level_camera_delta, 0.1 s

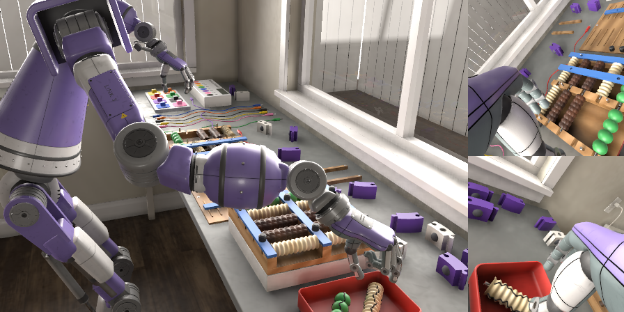R 255 524 681, 17 98 -7, 91 -18 -38, 26, tips 15 18 124, 15 76 126, 6 43 72, -10 41 62. L -208 415 1584, 0 100 0, -98 0 20, 61, tips 15 -9 124, 21 -85 125, 4 -85 125, -12 -85 122. Base. Camera 611, 0 39 92, 100 1 0

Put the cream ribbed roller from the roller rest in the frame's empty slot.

R488455516501496500501t500500500i500500500m500501503r500500502 L500500500500500500501t500501500i500500500m500499499r500501501 B500500500
